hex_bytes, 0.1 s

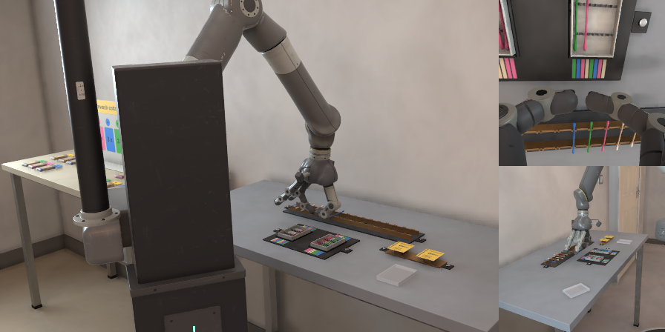R 164 531 1504, -9 99 8, -70 -12 70, 8, tips 0 -17 157, 30 120 161, 0 14 160, -30 120 161. Base. Camera 580, -1 24 97, 100 5 0

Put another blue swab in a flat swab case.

6EF7EE8007A27F27FDF398007E880C80080A7F480081681980080A7F4800800800
